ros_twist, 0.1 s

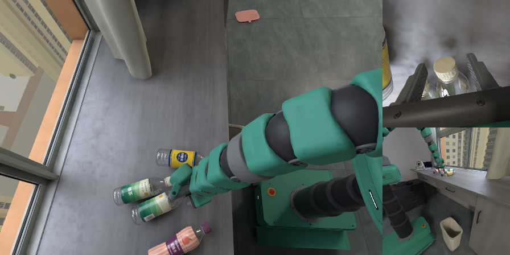R 654 50 831, 34 3 -94, -43 90 -12, 62. Camera 595 165 1576, 6 -43 -90, -100 -4 -5

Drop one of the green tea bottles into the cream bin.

twist: {linear: {x: 0.001, y: 0.002, z: -0.012}, angular: {x: 0.00, y: 0.00, z: 0.00}}
gripper: {position: 0.062}
